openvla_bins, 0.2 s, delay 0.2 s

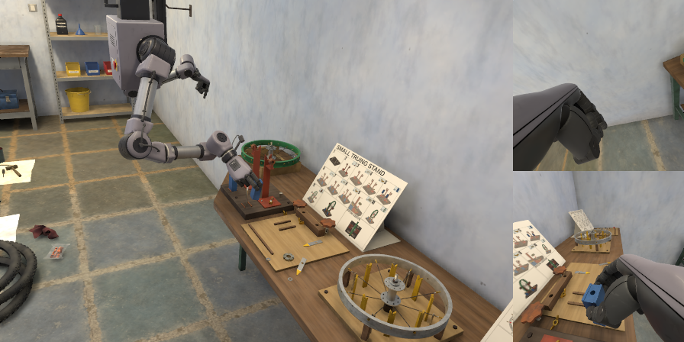R 1 50 1531, 54 66 52, 32 40 -86, 30, tips 15 24 124, 22 69 125, 5 69 125, -12 43 55, -28 40 51. L -304 -431 2260, -6 90 43, -67 28 -69, 0, tips 21 -44 81, 20 -47 125, 5 -44 74, -11 -40 66, -27 -38 60. Base. Camera 871, 6 -90 -42

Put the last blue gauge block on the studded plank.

118 112 143 133 128 110 42 128 128 128 128 128 128 128 128 128 128 128 128 128 128 128 128 128 128 128 128 128 0 128 128 128 128 128 128 128 128 128 128 128 128 128 128 128 128 128 128
